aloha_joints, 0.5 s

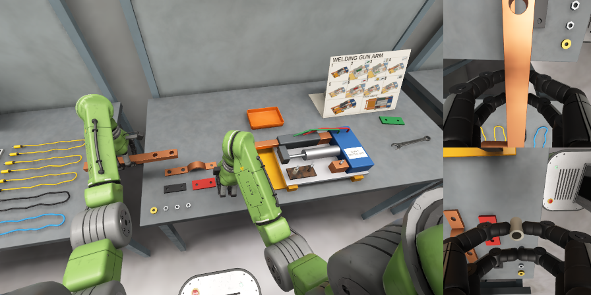R joints -14 -10 33 92 131 146 -41, 433 -66 97, 0 16 -99, -100 -1 0, 10, tips 19 -14 130, 18 12 131, -18 6 128, -18 -6 128. L joints 8 6 54 51 57 -144 50, 559 262 161, 0 0 -100, -100 -1 0, 23, tips 19 19 146, 18 -20 146, -18 -20 146, -18 20 146. Torso joints 805. Base. Head -9 54. Camera 108 -8 810, 57 -9 -81, -15 -99 0
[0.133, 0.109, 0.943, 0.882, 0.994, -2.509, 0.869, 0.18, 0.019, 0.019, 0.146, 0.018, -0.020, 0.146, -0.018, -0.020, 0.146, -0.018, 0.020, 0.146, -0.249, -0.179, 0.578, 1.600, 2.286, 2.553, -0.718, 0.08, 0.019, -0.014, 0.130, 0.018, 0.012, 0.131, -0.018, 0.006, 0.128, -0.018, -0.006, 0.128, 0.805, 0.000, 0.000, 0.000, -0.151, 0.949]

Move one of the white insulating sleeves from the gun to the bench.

[0.132, 0.101, 0.963, 0.880, 1.005, -2.525, 0.882, 0.07, 0.018, -0.008, 0.131, 0.018, 0.018, 0.124, -0.018, 0.017, 0.125, -0.018, -0.017, 0.125, -0.349, -0.093, 0.300, 1.568, 2.580, 2.118, -0.357, 0.00, 0.019, -0.008, 0.127, 0.018, 0.000, 0.123, -0.018, 0.002, 0.125, -0.018, -0.001, 0.125, 0.806, 0.000, 0.000, 0.000, -0.151, 0.949]
